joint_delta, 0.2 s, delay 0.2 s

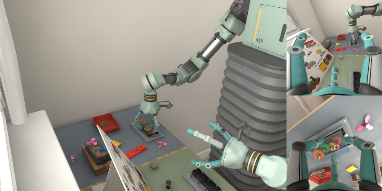R joints 27 17 -25 83 71 -126 28, 490 -219 40, 0 0 -100, 78 62 0, 62, tips 0 -39 146, 34 19 146, -35 20 146. L joints 37 58 -74 97 1 35 136, 483 156 232, 44 -90 -7, -87 -44 23, 142, tips 0 82 147, 71 -41 147, -71 -41 147. Torso joints 447. Base. Camera 895 666 723, -34 -81 -47, -92 38 1

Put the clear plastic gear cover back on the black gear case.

R498502499507503495502485t500504499i495498499m505497499 L498502502503501499498500 B500500500
